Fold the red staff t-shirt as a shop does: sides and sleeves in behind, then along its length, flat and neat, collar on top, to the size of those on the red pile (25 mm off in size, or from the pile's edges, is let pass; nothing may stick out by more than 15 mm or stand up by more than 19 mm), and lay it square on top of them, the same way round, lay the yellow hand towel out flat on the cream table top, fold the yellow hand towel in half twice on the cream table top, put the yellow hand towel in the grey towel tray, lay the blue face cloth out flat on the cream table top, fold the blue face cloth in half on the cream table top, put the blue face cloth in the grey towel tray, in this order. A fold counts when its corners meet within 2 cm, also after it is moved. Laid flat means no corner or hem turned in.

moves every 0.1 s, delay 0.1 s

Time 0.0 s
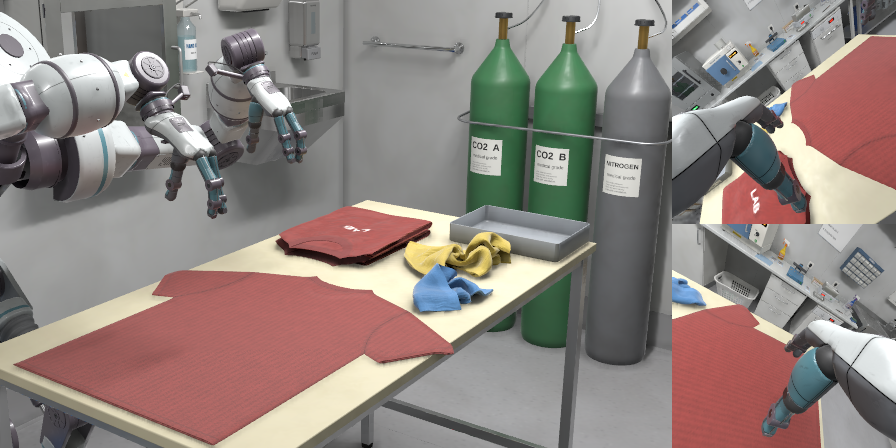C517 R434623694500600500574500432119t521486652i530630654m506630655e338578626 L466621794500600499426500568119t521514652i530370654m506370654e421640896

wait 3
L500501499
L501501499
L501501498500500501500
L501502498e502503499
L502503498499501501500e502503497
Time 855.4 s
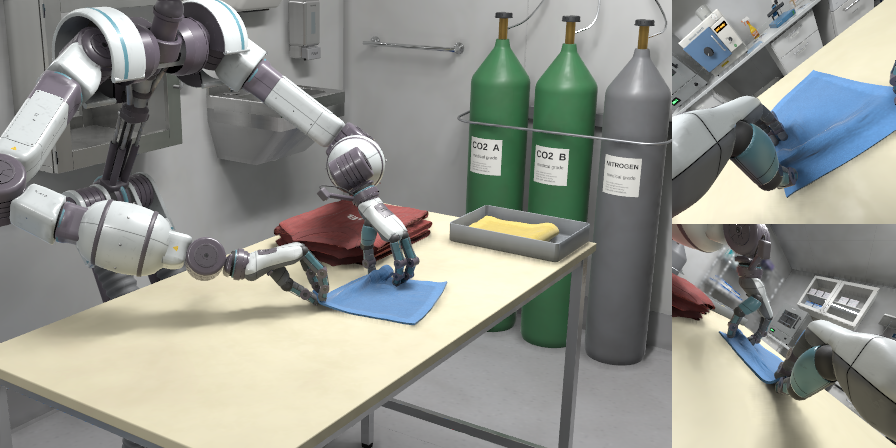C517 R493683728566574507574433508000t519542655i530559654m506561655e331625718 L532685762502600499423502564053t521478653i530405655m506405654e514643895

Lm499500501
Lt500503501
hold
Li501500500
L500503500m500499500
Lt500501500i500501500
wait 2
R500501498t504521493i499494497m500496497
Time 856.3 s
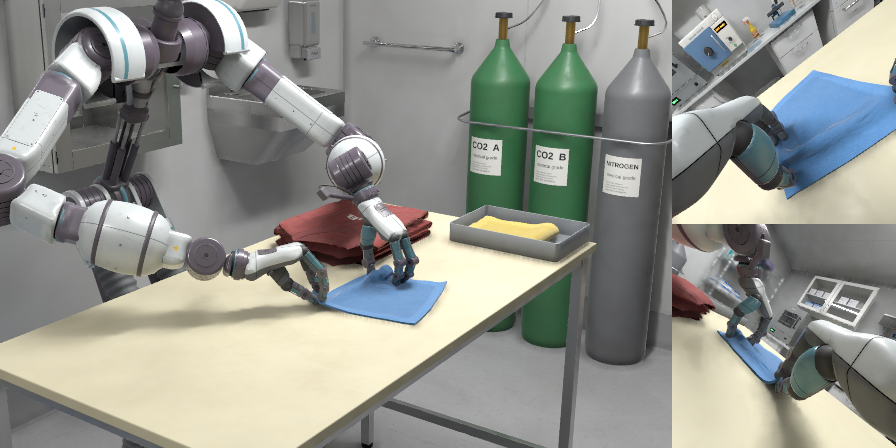C517 R493683728566574507574433508000t519542655i530559654m506561655e331625718 L532685762502600499423502564055t521480654i530405655m505405655e514643895

R499501497t503509496i499505500m500506499 Lt500500499m501500499
R500500498t502496498i500517502m500518500
R502499500t502491499i500516500m500515500
R503498500t502487500i500519499m500515500 Lt501500500
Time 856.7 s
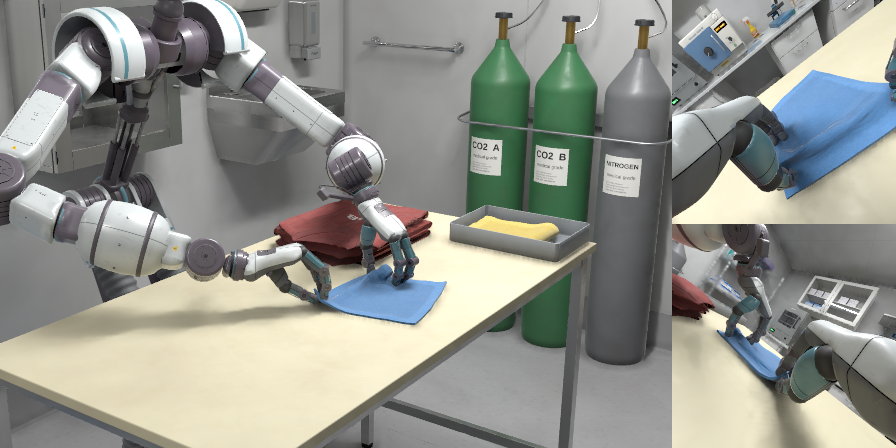C517 R493683727566574507574433508008t521543653i530570655m506572654e331624718 L532685762502600499423502564055t521480653i530405655m506405654e514643895

R503498500t500493500i500510499m500507500 Lt501499500
R503498500i500505500 Lm500500501
R503498500t500499501
R503498500 L500502500
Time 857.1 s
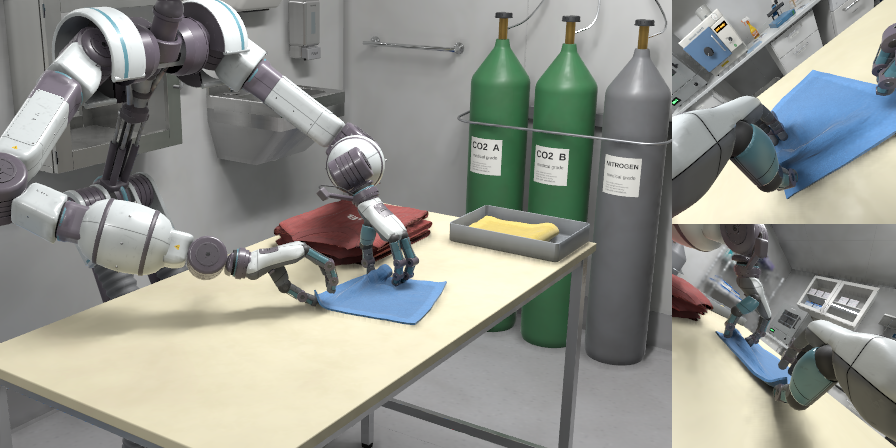C517 R494682727566574507574433508028t521533653i530583654m506582654e332624718 L531685762502600499423502564055t521480653i530405655m506405654e514643895

R502498500 Lt501498501
Lm499500500
hold
R499500500
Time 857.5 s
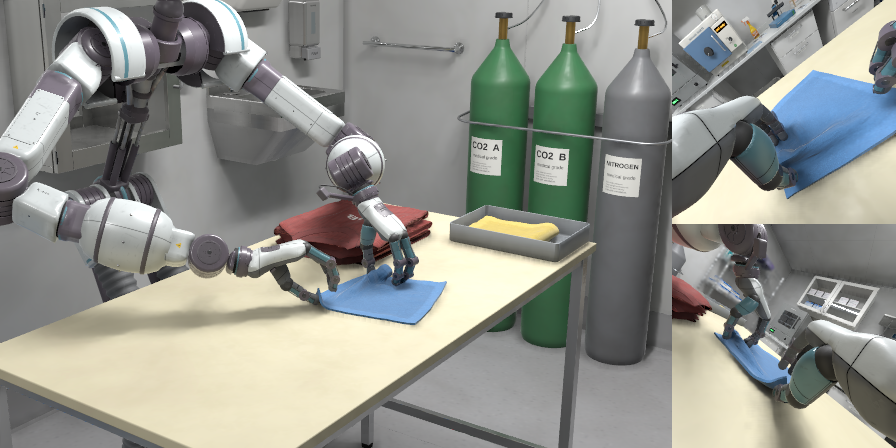C517 R495681727566574507574433508029t521533654i530583654m506582654e332624717 L531685762502600499423502564054t521480654i530405655m506405655e514643895

R497500499
R495501499
R494501499
R493500499
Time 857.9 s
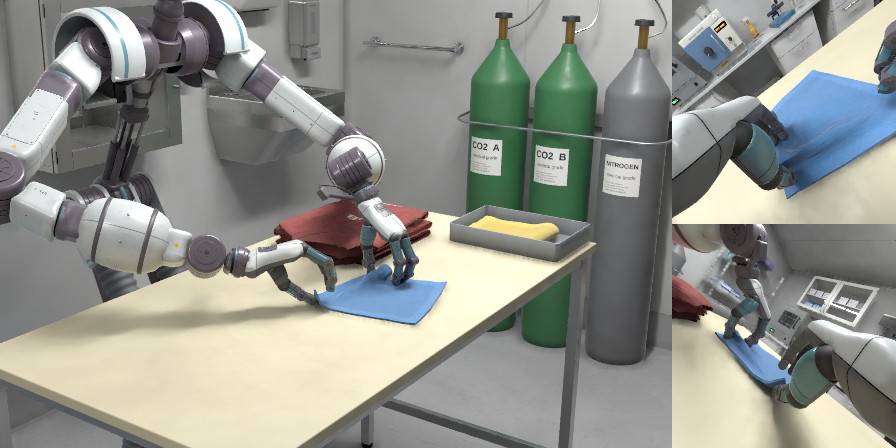C517 R493681727566575507574433508029t521533654i530583654m506582654e331624717 L531685762502600499423502564054t521480654i530405655m505405655e514643895

R491500499 Lm501500500
R490501499 Lt501498500
R490501499 Lt501498499
R491500498
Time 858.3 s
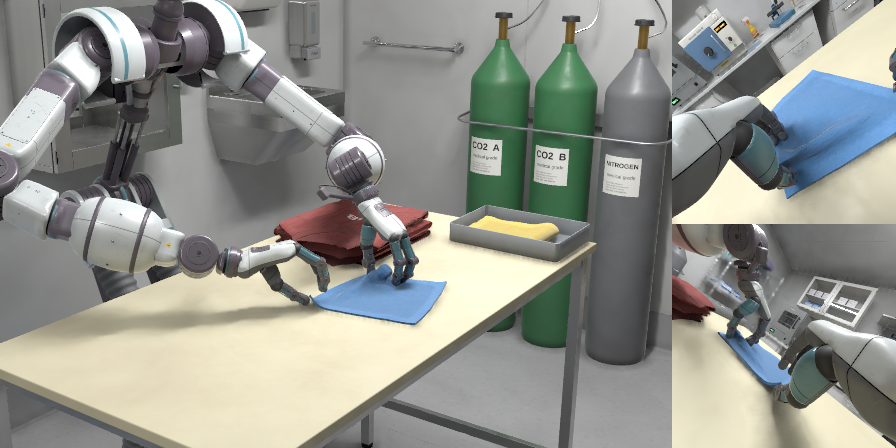C517 R489681727566575507574433508029t521533654i530583654m506582654e328623718 L531685762501600499423502564054t521479654i530405655m506405655e514643895

R491500498
R490500499
R491501499 Li499500500
R492501499
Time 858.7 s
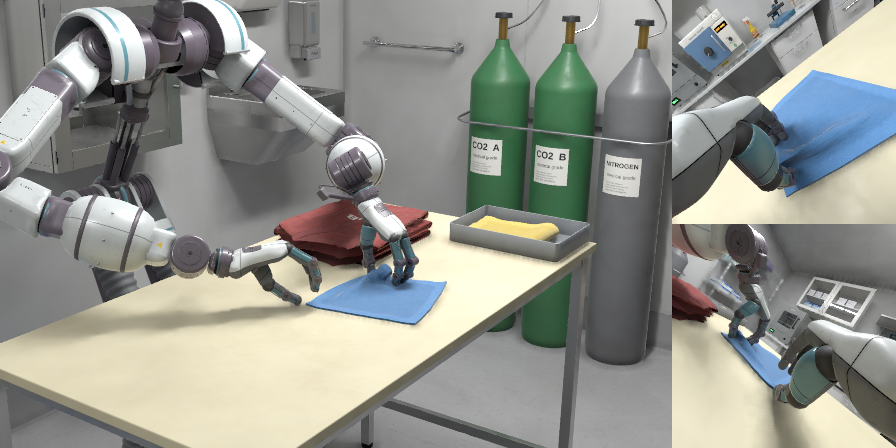C517 R485681726566574507574433508029t521533654i530583654m506582654e324621718 L532685762502600499423502564053t522478653i530405655m506405655e514643895

R493501499 Lm499500500
hold
Lt501500501
Li501499500
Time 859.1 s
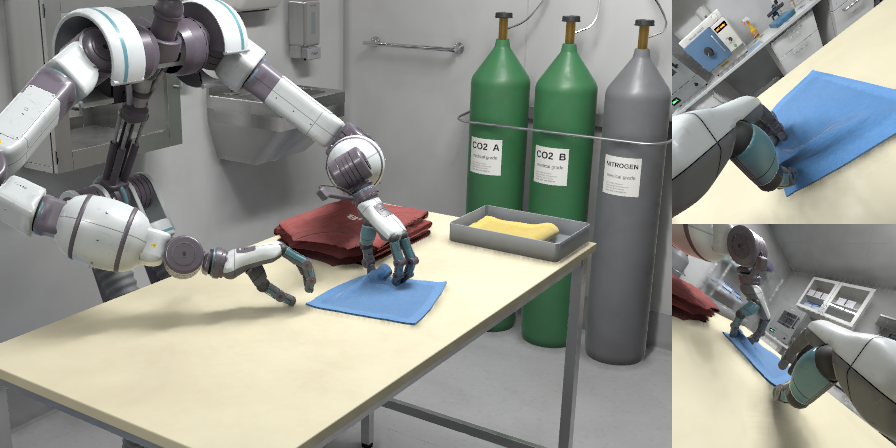C517 R483681726566574507574433508029t521533654i530583654m506582654e322620718 L531685762502600499423502564053t522478653i529405655m505405654e514643895

Lm500499500
Lt500502500i501498500m500498500
L501502499t500507500i500494500m500494500
L502502498t500512500i500490500m501490500
L502502498t500516499i500486499m501486499
L502502498t501518499i500485499m501484499
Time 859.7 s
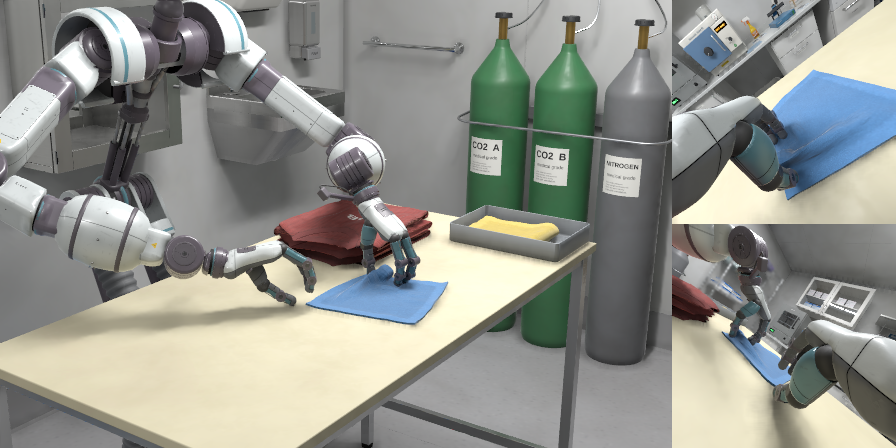C517 R483681726566574507574433508029t521533654i530583654m506582654e322620718 L532685762502600499423502564064t521483653i530399655m506399654e514643895

L503502498t501519499i500485499m500483499
L503502498t501515499i500495500m500487499
L502502498i500501501
L502502498t499500500i500505501m500498500
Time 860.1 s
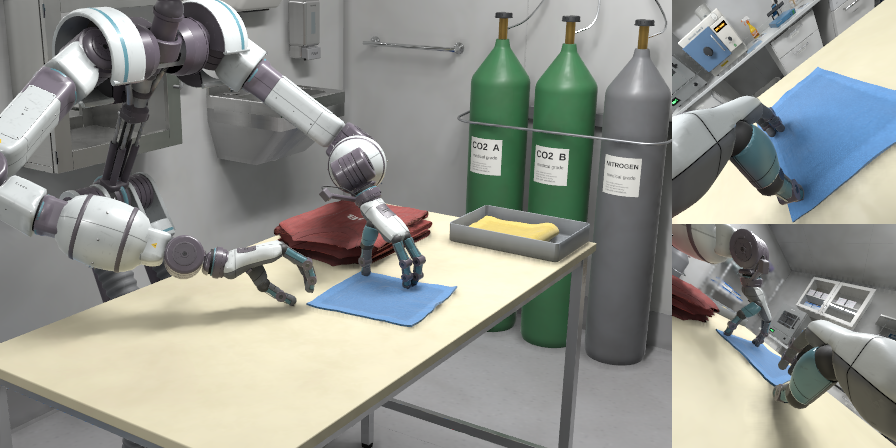C517 R483681726566574507574433508029t521533654i530583654m506582654e322620718 L533685761502600499423502564104t522505652i530382654m506379653e514643894

L502502498t500487502i500507501m500505501
L503502498t500479503i500510501m500509502
L503502498t500477502i500511501m500509501
L503503498m500507500
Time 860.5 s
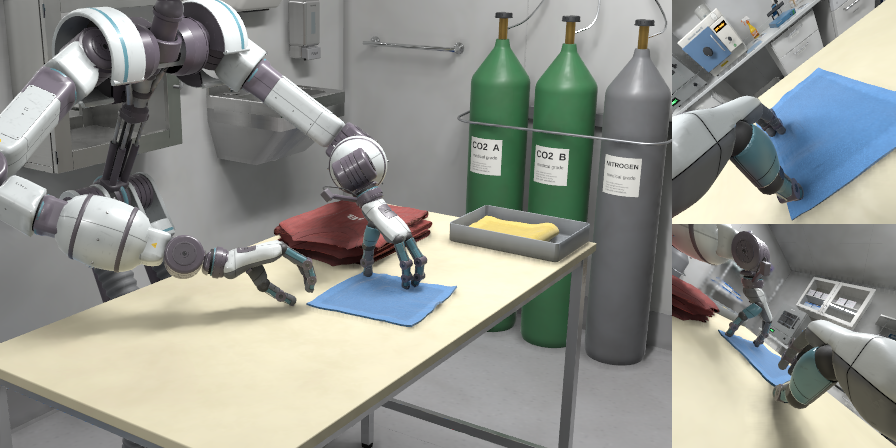C517 R483681726566574507574433508029t521533654i530583654m506582654e322620718 L534685760501600499423502564092t521498654i530390655m506382654e514643893

L503503498t501491500i500504500
L504503499t501497499m500503500
L503502499t501500499i500501499m500503500
Lm500503500
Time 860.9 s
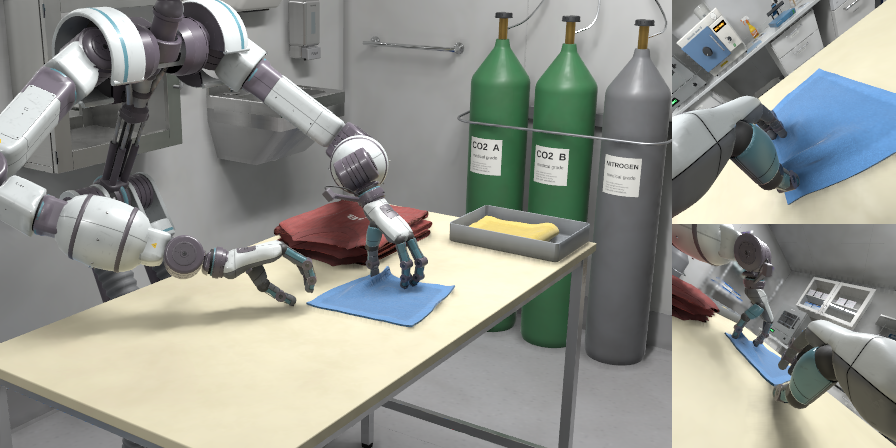C517 R483681726566574507574433508029t521533654i530583654m506582654e322620718 L535685759501600499423501564072t521486654i530397655m506389654e514642892

Li500501499m500504500
hold
hold
Lt500499500m499502500
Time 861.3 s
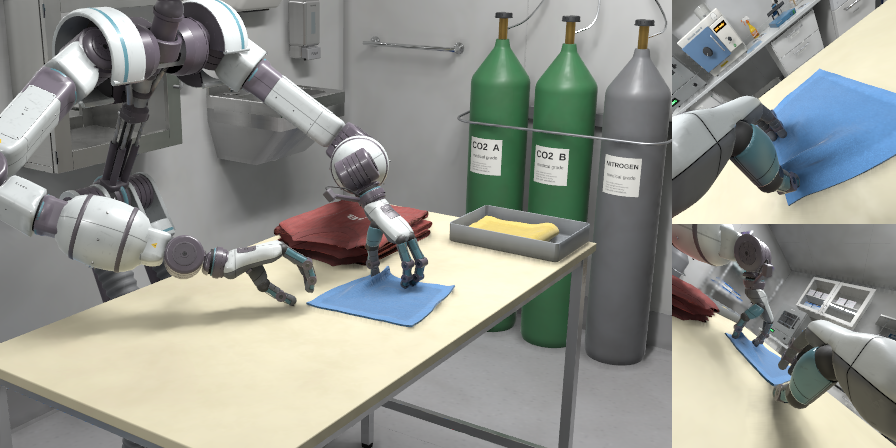C517 R483681726566574507574433508029t521533654i530583654m506582654e322620718 L535685759501600499423502564070t521487653i530399654m506393654e514642892

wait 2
R500498499t500498499i500502500m500502500 Lt500498500i500501500m500501500
R499495499t500495499i500505500m500506500 L500499500t500493500i500505500m500503500
R499492499t500492500i500508500m500509500 L501496500t501486499i500508500m500505500
R499490499t500491500i500508500m500509500 L501494500t501483498i500511499m500506499
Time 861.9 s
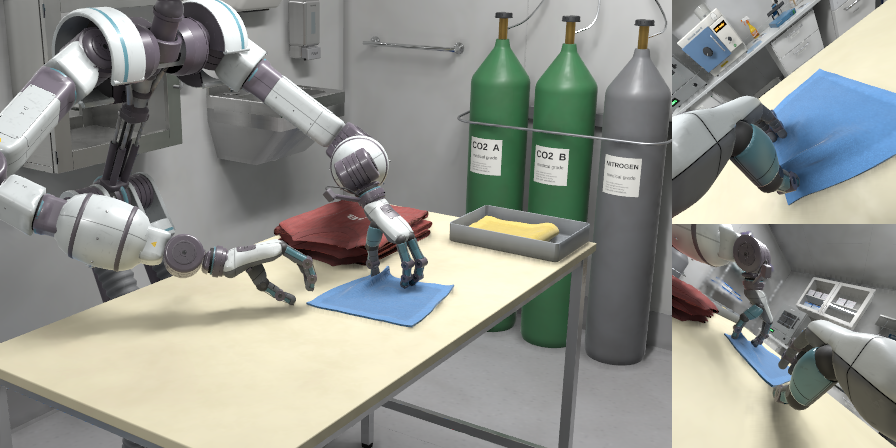C517 R483680725566574507574433508033t521531653i530585654m506584654e322619718 L535685759501600499423502564067t521485653i530400654m505395654e514642892

R499488498 L501492500t501486498i500510499m500507499
R498489497t500497500 L500492500t499509501i500494501m500501501
R499491497500500501500 L499492500i500490501m500499501
R501495498 L499495500
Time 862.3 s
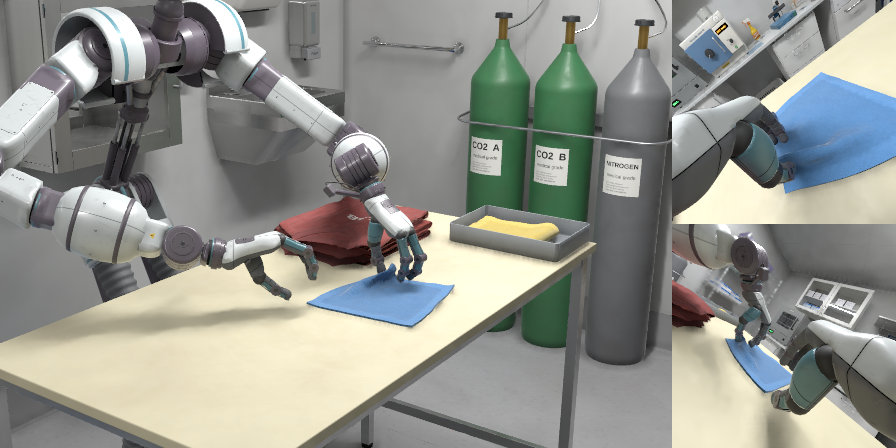C517 R482675725566574507574433508050t521523653i530593654m506593654e320616717 L535682759502600499423502564045t522471652i530409654m505402654e515642892

Lt500504500
R500500500
R500500500 L500500500
Lt500495500i500503500m500503500
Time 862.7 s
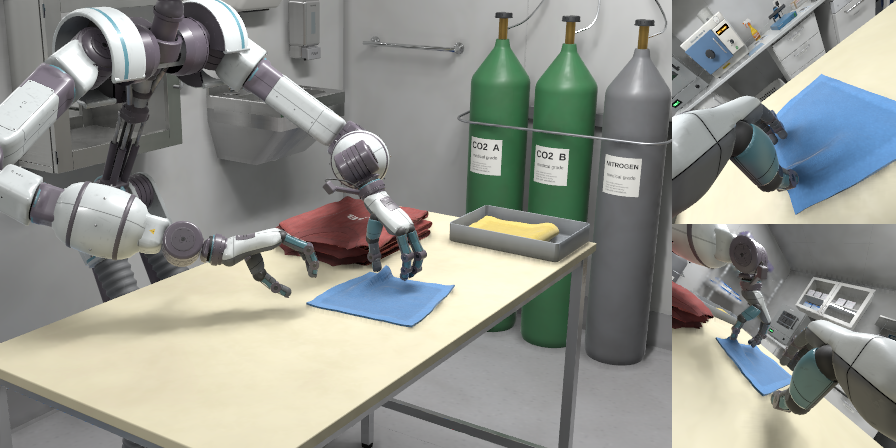C517 R482674724566575507575434508050t521523653i530593654m506593654e321614716 L535680759502600499423502564062t521483653i530401655m505400654e515641892

R501499499500501501500 L500499501t500494500i500505500m500505500
R503498497500502503500 L500498502500499500500i500505500m500505500
R505496495500502505500 L500497503t500496500i500505500m500505500
R505495493500503506500 L500496505500499500500t500501500i500501500m500501500
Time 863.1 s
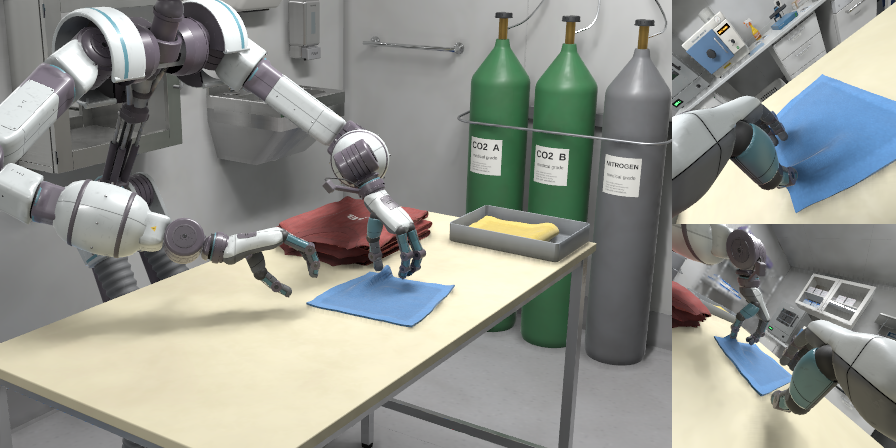C517 R483673723564577506577436506050t521523653i530593654m506593654e321614716 L535680759502600498423502563051t521477653i530406655m505406654e515641892

R506494492500505508500 L501496506t500497500i500502500m500501500
R508493491500505509500 L500496505500498500500t500501500i500501500
R510491490500505510500 L500495505t500500499i500501500
R510491488501506511500 L500496505501499501500t500494499i500504500m500503500
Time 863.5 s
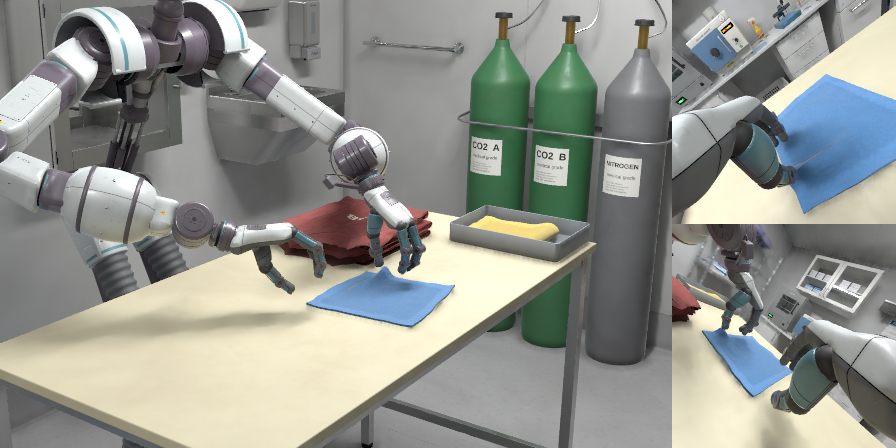C517 R486671719554584503584446501050t521523653i530593654m506593654e325608713 L535678762502600498421503562048t521476653i530408655m506407654e515641894

R510491488501507511500 L501497504t500499500i500501500m500501500
R510491488500506511500 L500499503500499500500t500499500i500501500
R510491489500506511500 L500502503m500501500
R510491489500506511500 L500504503
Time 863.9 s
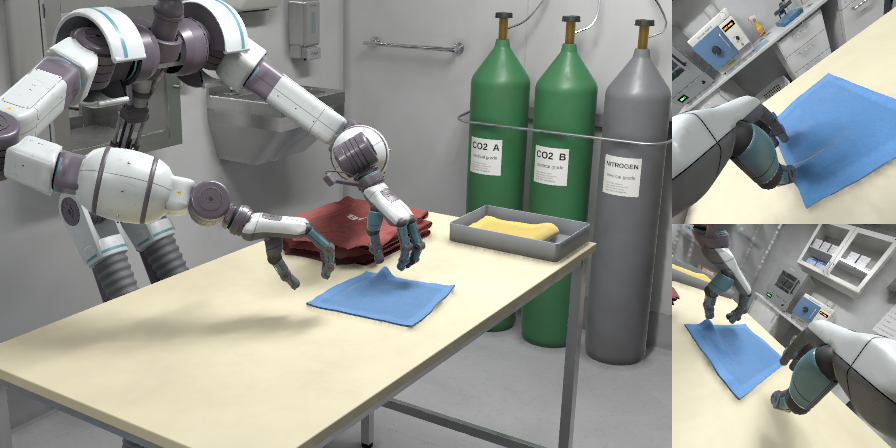C517 R490667713538593499592462491050t521523653i530593654m506593654e335599708 L535677764502600499421502561045t521474653i530410655m506409654e516641895

R509492490500506510500 L500506502
R508493491500505509500 L500508502
R507494492500504508500 L500509502
R506495494500503506500 L500508502
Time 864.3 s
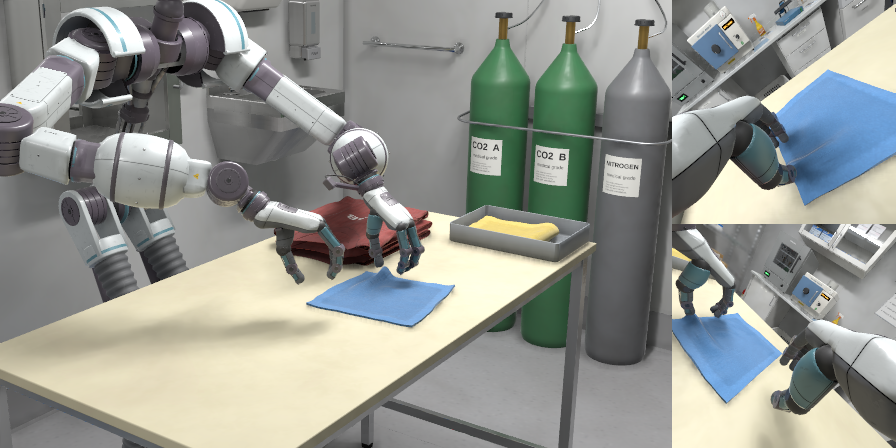C517 R493665710526597497595474485050t521523653i530593654m506593654e341597706 L535680764501600499421502561044t521474653i530410655m506410654e515642896

R504496495500502504500 L500507501
R502498498500501502500 L499504500
R501499499 L499502500
hold
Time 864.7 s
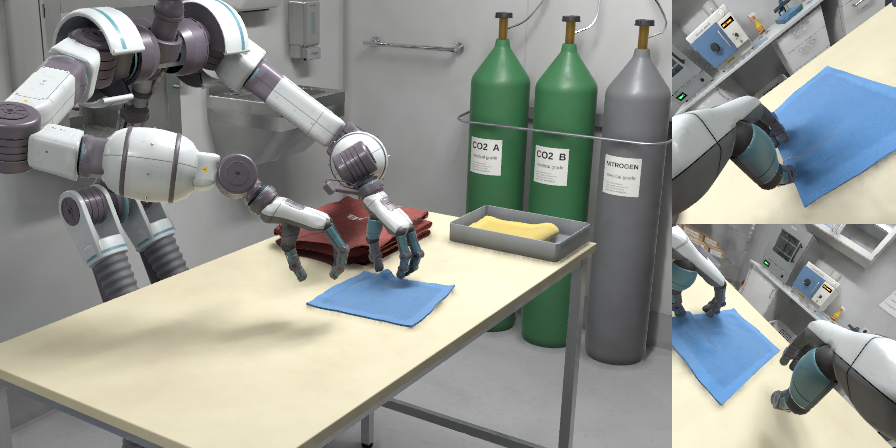C517 R494664708521598497596479482050t521523653i530593654m506593654e345595706 L535682765501600499421502561044t521474653i530410655m506410654e514643897

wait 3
L500501500
L500502500
L500503500
L500503500
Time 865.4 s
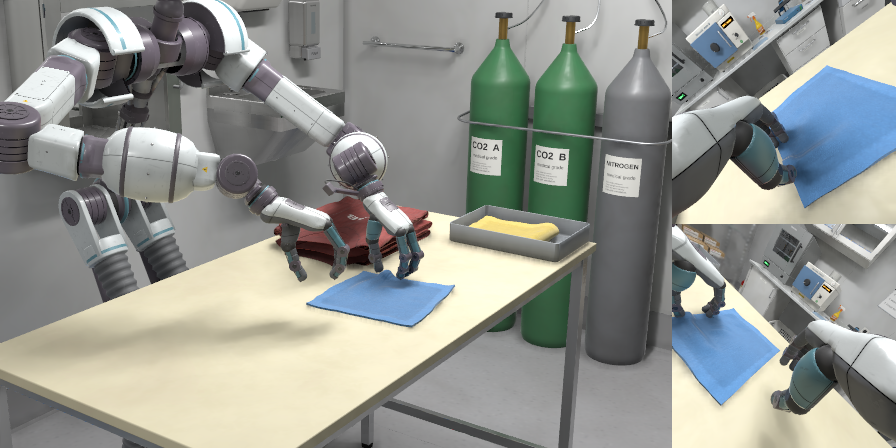C517 R494664708521598497596479482050t521523653i530593654m506593654e345595706 L535683765501600499421502561044t521474653i530410655m506410654e514643897

L500503500
L500503500
L500503500
L500503500
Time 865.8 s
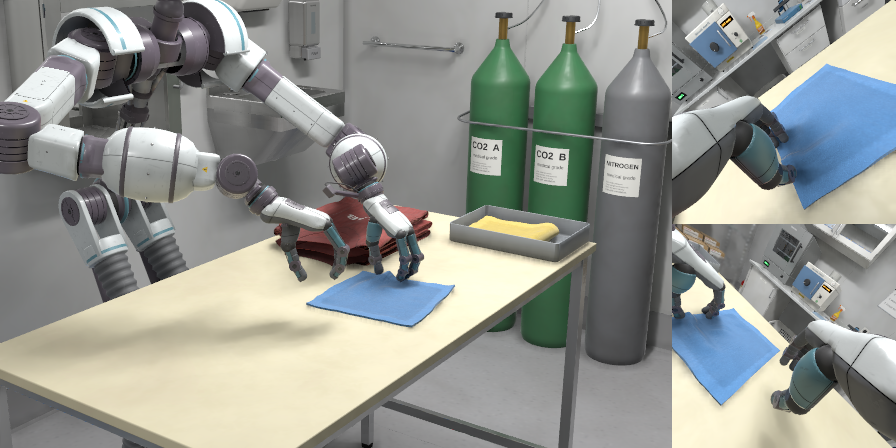C517 R494664708521598497596479482050t521523653i530593654m506593654e345595706 L535684765501600499421502561044t521474653i530410655m506410654e514644897

L500502500
L500502500
Lt500500501
hold
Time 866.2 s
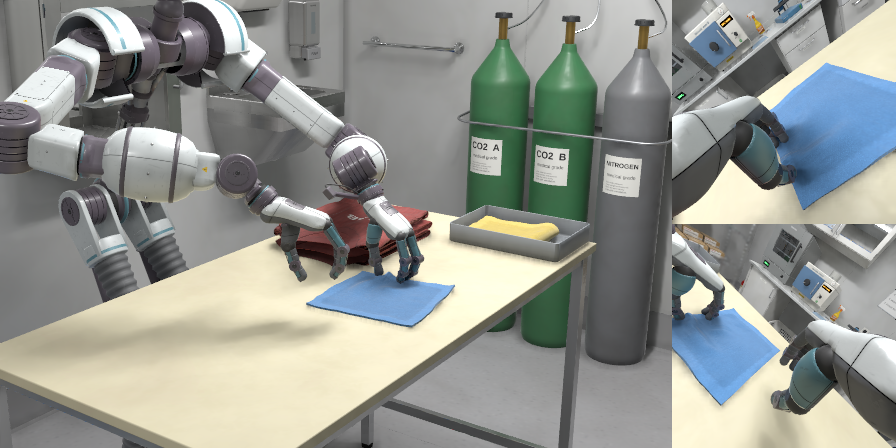C517 R494663708521598496596479482050t521523653i530593654m506593654e345595706 L535685765502600499421502561044t521474653i530410655m506410654e513644897

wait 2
Lt500503500i500497500m500497500
L501502499t500508500i500493500m500493500
L502502498t500513500i500488500m501488500
L503502498t501516499i500485500m501485500
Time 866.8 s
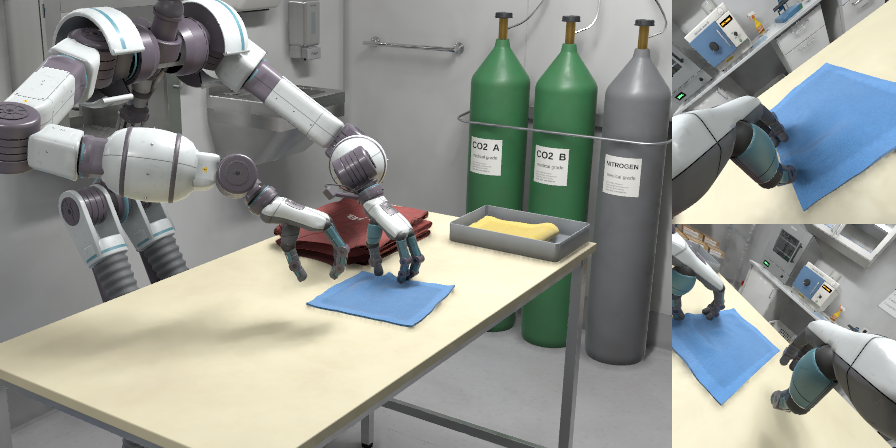C517 R494664708521598496596479482050t521523653i530593654m506593654e345595706 L535685765501600499421502561049t521476653i530407655m506407654e513644897

L503503499t501518499i500484500m501484500
L502502499t501519498i500483498m500483499
L502502498t501519498i500484498m500484499
L502503498t500515499i500490499m499489499
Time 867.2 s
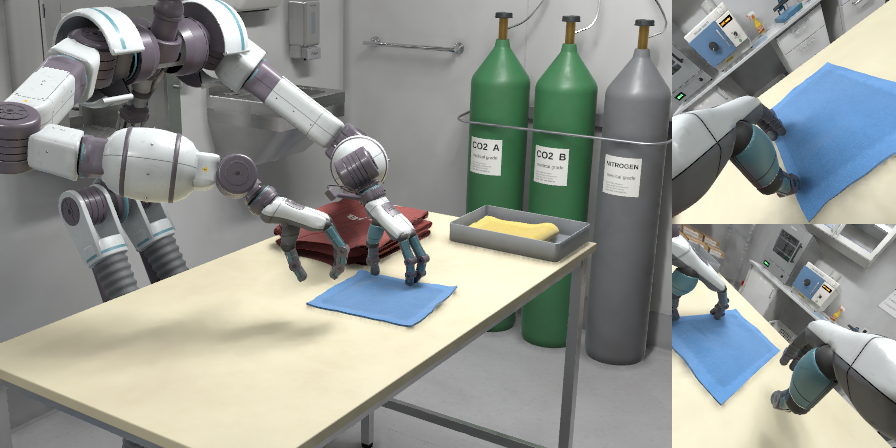C517 R494664708521598496596479482050t521523653i530593654m506593654e345595706 L536685764501600499421502561085t522494653i530388654m507388654e513644896

L502502498t500507500i500502501m499493500
L502501498t500492502i500511502m499503501
L502502498t500483502i500515502m500508501
L503503498t500476501i500515501m500511501
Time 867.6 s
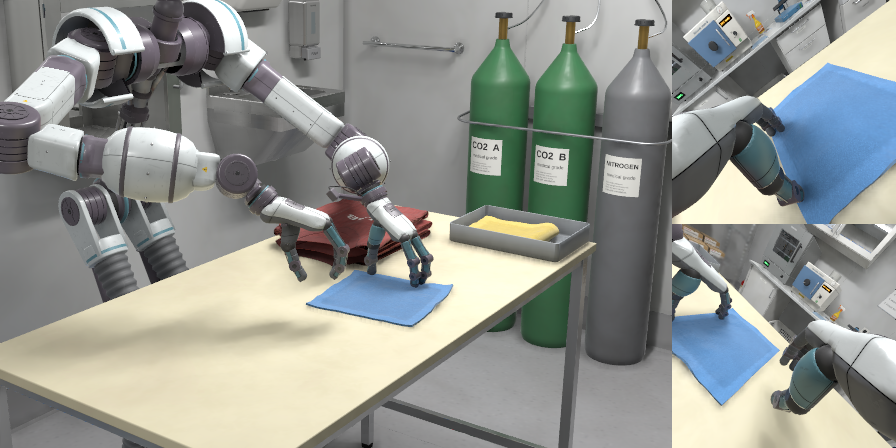C517 R494664708521598496596479482050t521523653i530593654m506593654e345595706 L537685763501600499421501561101t522503653i530384654m506380654e513644895

L503503498
Li500507500m500505500
L502503498i500505499m500506499
L503503498t500498499
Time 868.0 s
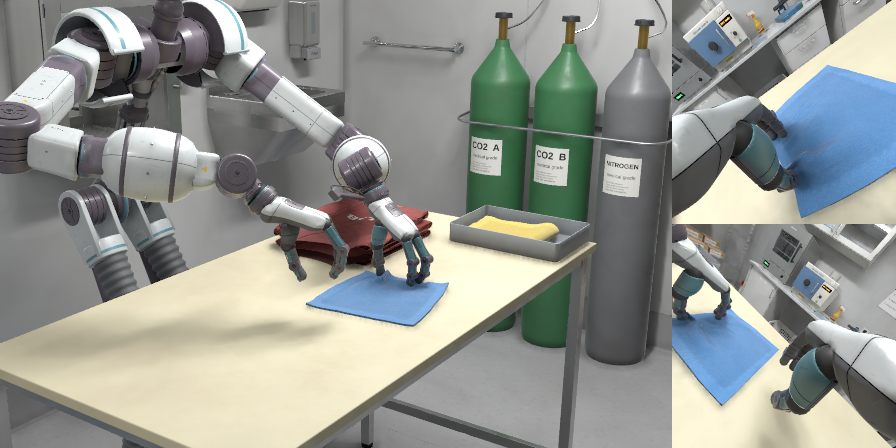C517 R494664708521598496596479482050t521523653i530593654m506593654e345595706 L538685763501600499421501561067t521482654i530398655m506391654e514643895

Li500503499m500505500
Li500502500m500504501
hold
Lm500502500
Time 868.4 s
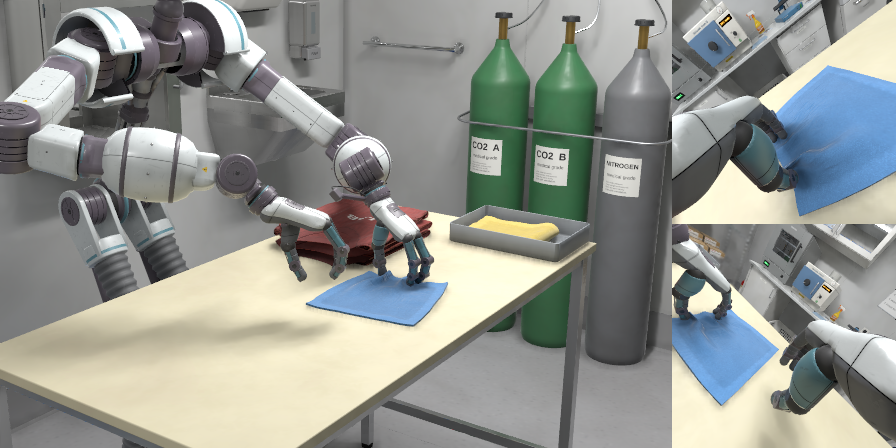C517 R494664708521598496596479482050t521523653i530593654m506593654e345595706 L539685762501600499421502561062t521482653i530402654m506397654e514643894

Lm500502500
L501503500
Lt500500501
hold
L500503500i500501500
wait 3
L501503499t500501500i500499500m500499500
L502503499t500509501i500491502m500492501
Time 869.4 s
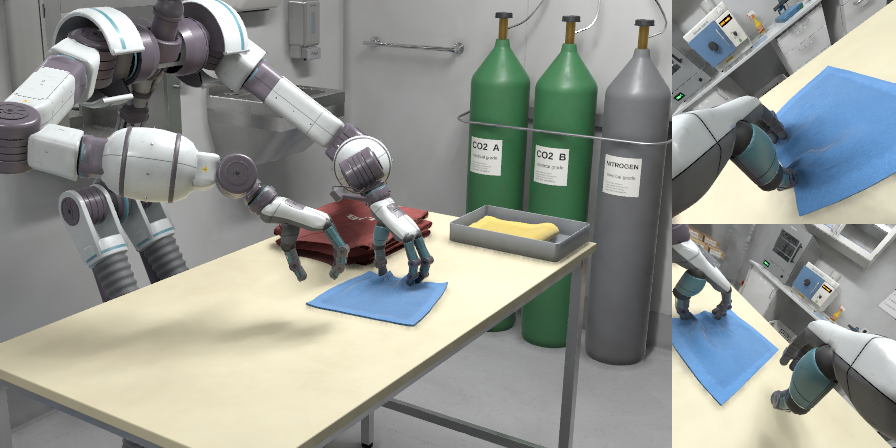C517 R494663708521598496596479482050t521523653i530593654m506593654e345595706 L539685762501600499421502561060t521482654i530403654m506399654e514643894

L503502498t500520501i500483501m500482501
L503502498t500521500i500481500m500480500
L503503498t500519498i500481498m500484499
L503502499t501513498i500485498m500490499
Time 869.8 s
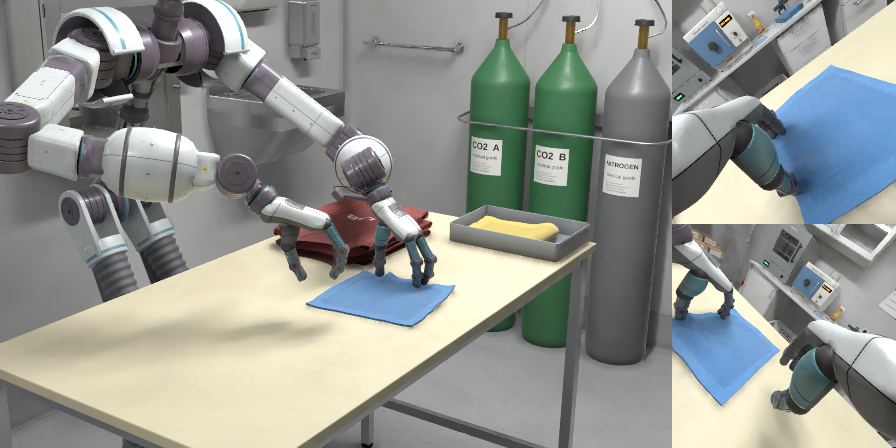C517 R494664708521598496596479482050t521523653i530593654m506593654e345595706 L540685761501600499421502561094t521499655i530387656m506383655e514643893

L503502499t501510498i500490498m500493499
L503502499t501507498i500499500
L503501498t500497501i500505501m500501500
L503501498t500489502i500509502m500503500
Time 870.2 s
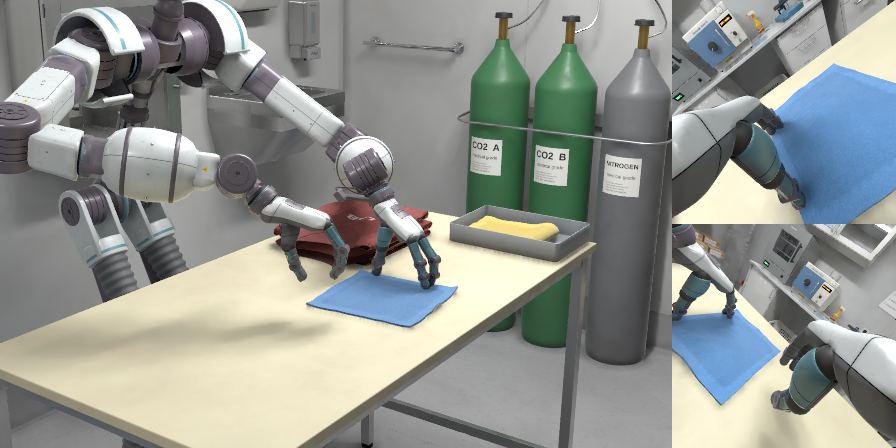C517 R494663708521598496596479482050t521523653i530593654m506593654e345595706 L541685761501600499421501561117t522511653i530372654m506375654e514643893

L503501498t500483503i500511502m500505500
L503501498m500505501
L503502498
L503502498t500497501i500501500m500501500
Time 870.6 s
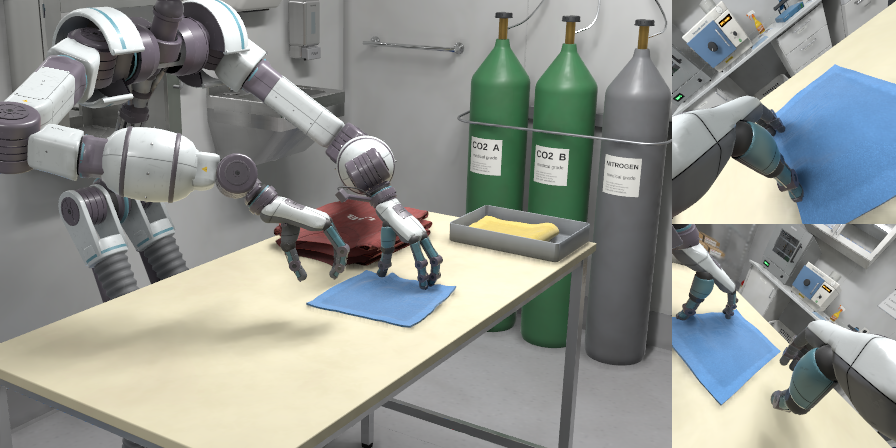C517 R494663708521598496596479482050t521523653i530593654m506593654e345595706 L542685760501600499421501561097t521499655i530383656m506380654e514643892

L504502498t500500499i500499500m500499500
L504503498t500502499i500498500
L503503498t500502499i500498499
L503502498t500502499i500498499
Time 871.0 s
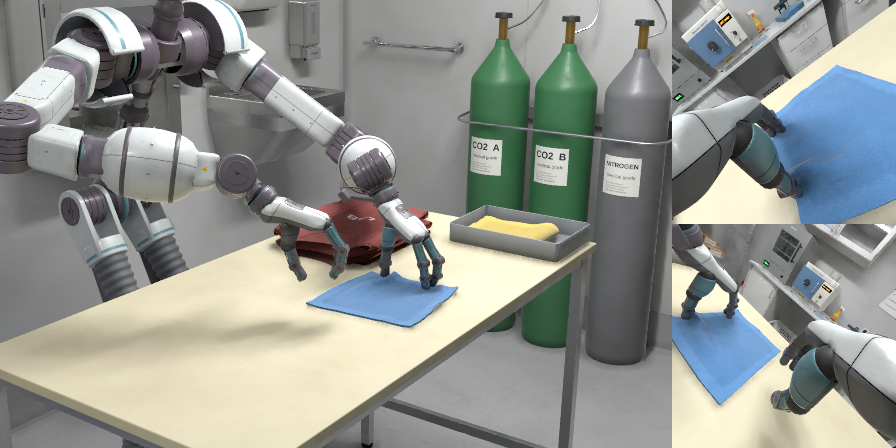C517 R494663708521598496596479482050t521523653i530593654m506593654e345595706 L543685759501600499421501561097t521500655i530383656m506380655e514642891

Lt500502499i500497499
Li500498500
hold
hold
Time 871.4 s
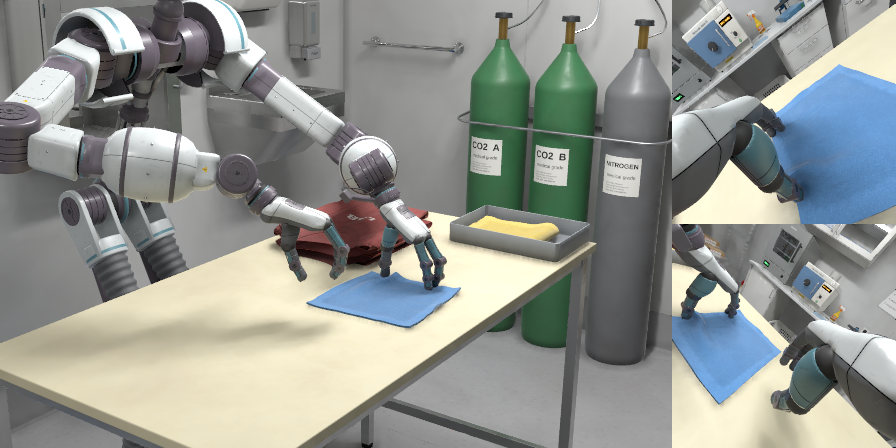C517 R494663708521598496596479482050t521523653i530593654m506593654e345595706 L544685759501600499421502561102t521503653i530381655m506380655e514642891

hold
L501502499t500501500i500499500m500499500
L502502499t500505500i500495500m500495500
L502501498t500509499i500492499m500491500
L502502498t500509498i500492498m500491499
L502502498t501507498m500493499
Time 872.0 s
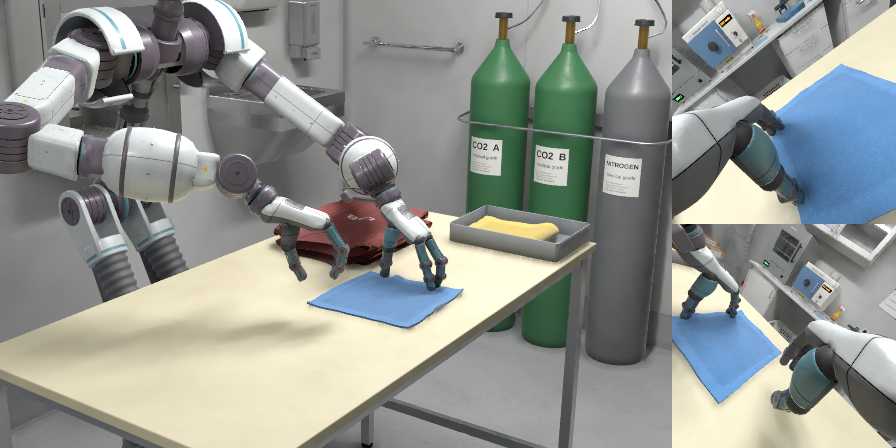C517 R494663708521598496596479482050t521523653i530593654m506593654e345595706 L545685758501600499421502561113t521509653i530375655m506375655e514642890

L502501499m500494499
L502501499t501504499m500494500
L503501498
Lm500496500
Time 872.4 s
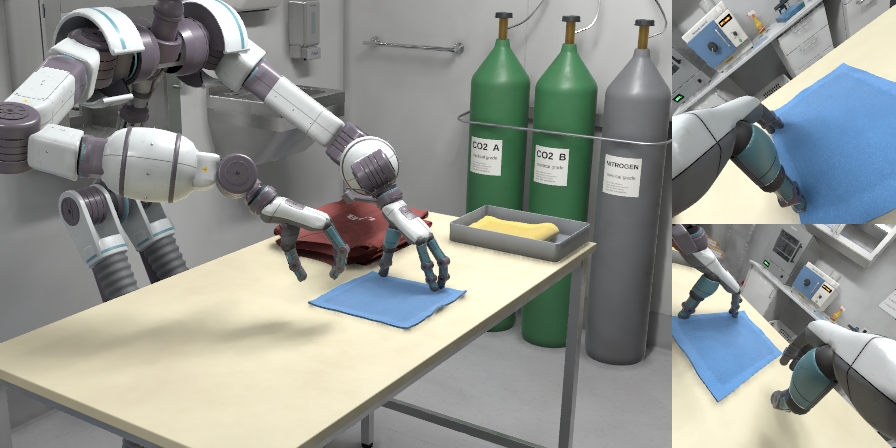C517 R494663708521598496596479482050t521523653i530593654m506593654e345595706 L546685758501600499421502561119t521515651i530372654m506370654e514642890

hold
hold
Lm500499499
Lt500499500
hold
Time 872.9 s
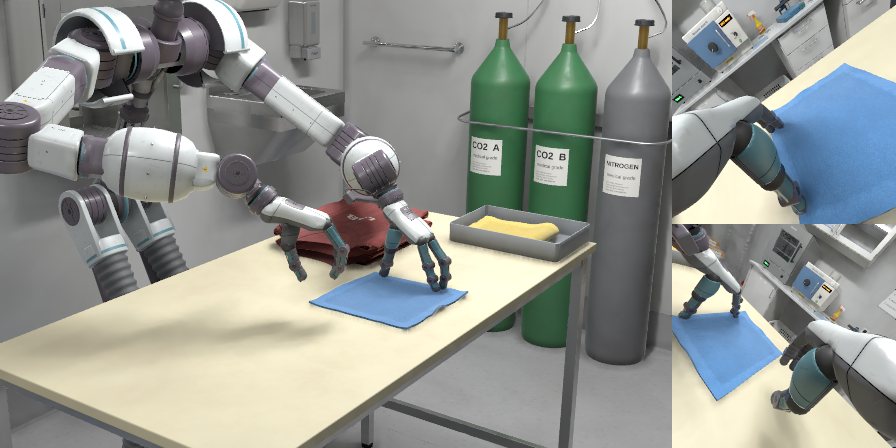C517 R494663708521598496596479482050t521523653i530593654m506593654e345595706 L546685757502600499421502561119t522515651i530372654m506368654e514642889

hold
Lt500499500m500501500
hold
Lt500498500
hold
Lm500501501
